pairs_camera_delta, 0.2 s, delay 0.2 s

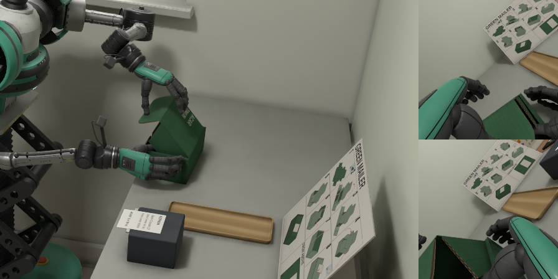R -108 37 1884, 79 -17 59, 60 43 -67, 74, tips 14 2 125, 21 91 125, 4 91 125, -12 91 122, -27 92 108. L -122 -81 1897, 18 92 36, -95 6 31, 87, tips 15 6 124, 21 -96 126, 4 -96 125, -13 -97 122, -27 -94 107. Base. Camera 975, 11 -89 -45

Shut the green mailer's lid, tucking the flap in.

R: position x=+1 y=+4 z=+1 rotation rx=-0.1 ry=+0.3 rz=-0.5 grip=-3 thumb thumb_x=-2 thumb_y=+4 thumb_z=+0 index index_x=+0 index_y=+0 index_z=+0 middle middle_x=+0 middle_y=-1 middle_z=+0 ring ring_x=+0 ring_y=+0 ring_z=+0 little little_x=+0 little_y=+1 little_z=+0 | L: position x=+1 y=+5 z=+2 rotation rx=+0.1 ry=+0.1 rz=-0.2 grip=-2 thumb thumb_x=+0 thumb_y=-3 thumb_z=+0 index index_x=+0 index_y=+1 index_z=+0 middle middle_x=+0 middle_y=+2 middle_z=+0 ring ring_x=+0 ring_y=+2 ring_z=+0 little little_x=-1 little_y=+0 little_z=+0 | base forward=+0 left=+0 turn_left=+0.0
